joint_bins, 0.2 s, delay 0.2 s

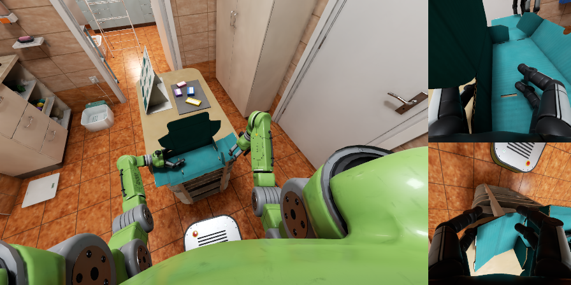R joints 15 -22 60 71 131 151 -3, 428 -238 914, -3 24 -97, -34 91 23, 56, tips 18 -36 147, 18 36 147, -18 36 147, -18 -37 147. L joints 16 -1 33 49 107 -114 14, 512 75 896, 14 -93 -34, -98 -8 -20, 60, tips 18 38 147, 18 -38 146, -18 -38 147, -18 38 146. Torso joints 773. Base. Head -14 57. Camera 97 -18 1607, 53 -13 -84, -24 -97 0

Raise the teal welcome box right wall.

108 102 126 161 138 84 126 113 128 128 128 128 128 128 128 128 128 128 128 128 128 128 127 129 128 128 129 91 128 128 128 128 128 128 128 128 128 128 128 128 128 128 128 128 128 128
